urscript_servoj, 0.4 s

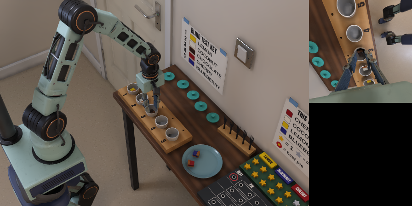R joints -16 29 -14 116 12 36 86, 466 40 894, 1 0 -100, -100 2 -1, 31. Torso joints 362. Base. Camera -136 -929 2164, 36 57 -74, 83 -56 -2
servoj([-0.2873, 0.5067, -0.2364, 2.0172, 0.2014, 0.6276, 1.5049])
rq_move(197)
set_torso([0.362])
set_base([0.000, 0.000, 0.0000])

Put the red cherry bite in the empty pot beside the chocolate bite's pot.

servoj([-0.2618, 0.4585, -0.2836, 2.0104, 0.1928, 0.6930, 1.5289])
